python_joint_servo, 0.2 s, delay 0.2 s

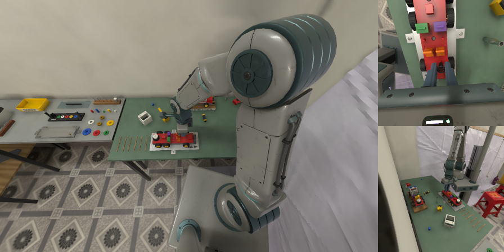R joints -39 19 11 127 -6 34 -53, 314 305 80, 0 0 -100, 95 31 0, 16. Torso joints 457. Base. Camera -9 186 674, 52 14 -84, 28 -96 1
arm.servo_j([-0.685, 0.339, 0.195, 2.214, -0.103, 0.589, -0.933])
arm.gripper.move(0.016)
torso.move(0.457)
base.move(0.000, 0.000, 0.000)

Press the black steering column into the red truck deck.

arm.servo_j([-0.685, 0.366, 0.196, 2.215, -0.119, 0.563, -0.944])
arm.gripper.move(0.000)
